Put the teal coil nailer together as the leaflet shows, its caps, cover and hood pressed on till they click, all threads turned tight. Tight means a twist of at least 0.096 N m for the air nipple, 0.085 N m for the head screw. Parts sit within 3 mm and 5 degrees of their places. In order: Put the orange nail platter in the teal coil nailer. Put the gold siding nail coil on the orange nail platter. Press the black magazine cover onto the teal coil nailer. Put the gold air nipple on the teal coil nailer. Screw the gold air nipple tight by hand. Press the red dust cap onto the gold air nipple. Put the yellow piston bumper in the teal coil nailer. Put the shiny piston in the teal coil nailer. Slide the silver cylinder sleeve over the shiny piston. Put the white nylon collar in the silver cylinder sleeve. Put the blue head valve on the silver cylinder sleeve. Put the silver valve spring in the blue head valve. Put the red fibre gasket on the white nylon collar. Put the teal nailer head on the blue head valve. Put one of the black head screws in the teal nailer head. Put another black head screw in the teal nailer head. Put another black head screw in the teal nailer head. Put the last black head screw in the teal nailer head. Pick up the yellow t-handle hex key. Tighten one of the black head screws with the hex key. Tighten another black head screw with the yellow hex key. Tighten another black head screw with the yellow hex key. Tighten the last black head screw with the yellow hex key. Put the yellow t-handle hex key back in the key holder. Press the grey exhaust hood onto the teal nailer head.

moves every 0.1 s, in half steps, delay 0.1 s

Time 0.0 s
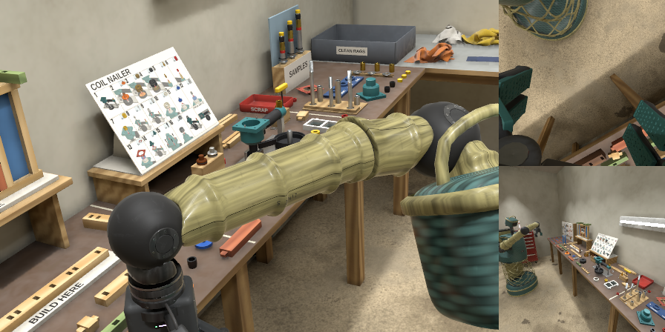C525 R464646398500600501401500487112e564597463

hold
B501500500
B504500498
B509500496
B513500494
B517500492
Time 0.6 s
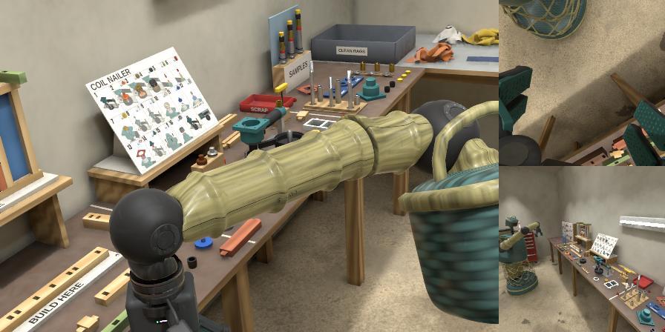C525 R464646401500600501401500488112e565597464

B522500491
B526500489
B530500487
B534499485
B538499483
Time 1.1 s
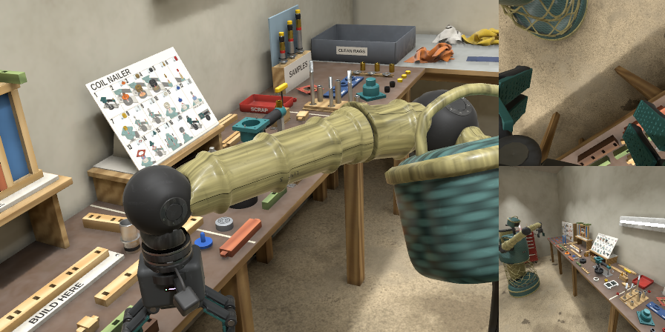C525 R465646418500600501400500492112e568597476

B542499483
B546499482
B549499480
B552499478
B556499476
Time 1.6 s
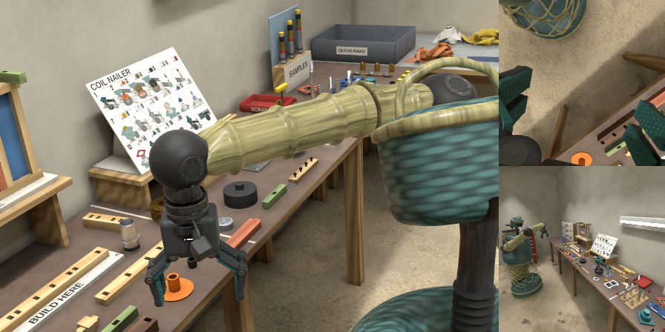C525 R469646448500600501400500499112e575597498

B558499475
B561498474
B564498473
B566498473
B568498472
